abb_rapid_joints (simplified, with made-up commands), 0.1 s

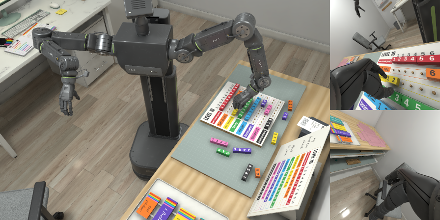R joints 144 76 -130 137 76 -72 63, 420 -259 1083, 0 0 -100, 100 0 0, 81, tips 13 -10 103, 18 89 104, 3 90 105, -11 90 102, -24 88 86. L joints -2 127 -82 108 19 52 19, 143 503 897, -1 0 -100, -47 88 0, 15, tips 13 -20 104, 13 -59 106, 5 -36 62, -9 -34 55, -18 -33 50. Torso joints 720. Base. Camera 1250 436 2099, -64 -19 -75, -21 97 -8
T_ROB_R: MoveAbsJ [144.2,75.7,-129.5,137.4,75.7,-71.7,62.6], v10, fine, tool0;
T_ROB_R: g_MoveTo 80.6;
T_ROB_R: Set_thumb [12.6,-10.4,103.3];
T_ROB_R: Set_index [17.7,89.0,104.3];
T_ROB_R: Set_middle [3.3,89.6,105.3];
T_ROB_R: Set_ring [-10.5,89.9,102.2];
T_ROB_R: Set_little [-23.7,87.8,85.8];
T_ROB_L: MoveAbsJ [-1.5,126.7,-82.3,107.7,18.6,52.1,18.6], v10, fine, tool0;
T_ROB_L: g_MoveTo 15.3;
T_ROB_L: Set_thumb [12.5,-19.7,104.5];
T_ROB_L: Set_index [12.5,-59.1,105.9];
T_ROB_L: Set_middle [5.2,-36.1,62.1];
T_ROB_L: Set_ring [-8.6,-33.6,55.4];
T_ROB_L: Set_little [-17.8,-33.0,49.8];
Set_torso [719.7];
Set_base [0.0,0.0,0.0];

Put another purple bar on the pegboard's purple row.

T_ROB_R: Set_thumb [12.5,-10.3,103.3];
T_ROB_L: MoveAbsJ [-0.9,125.7,-74.5,108.1,31.3,42.1,33.6], v400, fine, tool0;
T_ROB_L: g_MoveTo 14.9;
T_ROB_L: Set_thumb [12.6,-20.1,104.5];
T_ROB_L: Set_index [12.4,-58.7,105.8];
T_ROB_L: Set_middle [5.1,-36.2,62.4];
T_ROB_L: Set_ring [-8.7,-33.7,55.2];
T_ROB_L: Set_little [-17.6,-32.9,50.0];
